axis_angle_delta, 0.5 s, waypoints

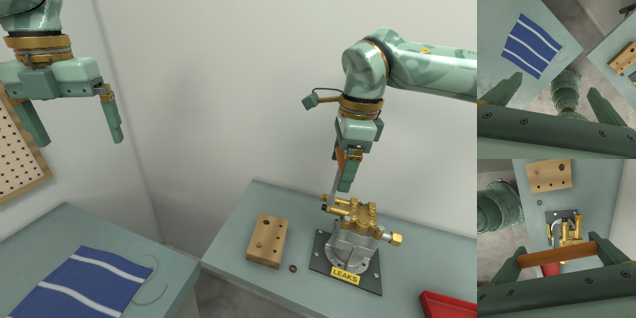R 505 -262 1143, 0 0 -100, 93 -36 0, 104. L 516 221 1239, 0 0 -100, 0 -100 0, 110. Base. Camera 149 -10 1411, 84 -9 -54, -11 -99 0

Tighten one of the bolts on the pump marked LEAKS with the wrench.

right position: -2.6 -3.1 -0.8; rotation: 0.00 0.00 1.00 55.6; gripper: 9.3
left position: 0.0 0.0 0.0
